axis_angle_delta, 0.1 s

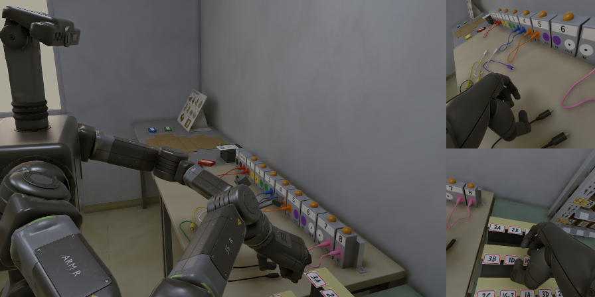R 465 -259 192, 11 30 -95, 94 -34 0, 12, tips 17 28 106, 18 66 108, 6 43 74, -10 40 66, -21 39 59. L 542 23 68, 26 -8 -96, -29 -96 0, 13, tips 17 -27 107, 18 -67 108, 6 -43 74, -10 -41 66, -22 -39 59. Base. Camera 147 -799 652, 31 90 -30, 95 -33 1

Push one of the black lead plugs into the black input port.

right position: 0.0 0.0 0.0; gripper: 1.2; thumb: 0.0 0.0 0.0; index: 0.0 0.0 0.0; middle: 0.0 0.0 0.0; ring: 0.0 0.0 0.0; little: 0.0 0.0 0.0
left position: 0.3 -3.0 -3.0; rotation: 0.02 0.01 1.00 5.5; gripper: 1.3; thumb: 0.0 0.0 0.0; index: 0.0 0.0 0.0; middle: 0.0 0.0 0.0; ring: 0.0 0.0 0.0; little: 0.0 0.0 -0.1
base: 0.0 0.0 0.0
